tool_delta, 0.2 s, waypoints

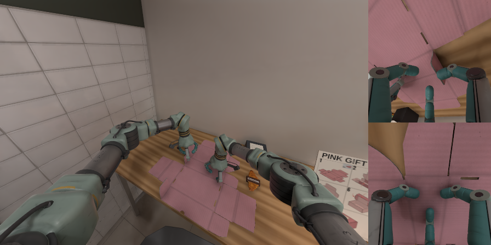R 183 625 445, 0 100 1, -86 0 -51, 45, tips 0 -30 133, 27 15 132, -26 16 132. L 28 557 527, 17 98 -9, -85 19 49, 41, tips 0 24 127, 27 -16 133, -27 -16 133. Base. Camera 1427, 0 52 85, 100 0 0

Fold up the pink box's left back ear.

R502500513500500500505t500499501i500501503m494499503 L500469514504501500501t500503506i500500500m500500500 B500500500
